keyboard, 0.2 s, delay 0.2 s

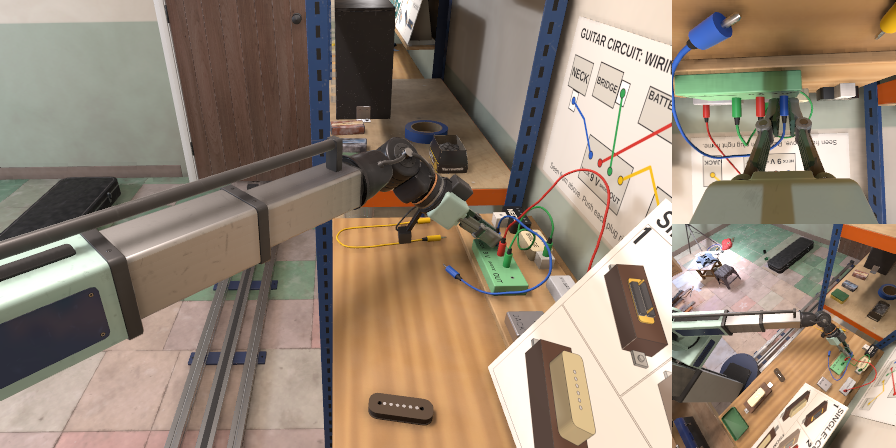R 266 454 692, 80 61 1, -1 0 100, 11. Base. Camera 510, -1 53 85, 100 1 0

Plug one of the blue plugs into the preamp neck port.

> r1 x11
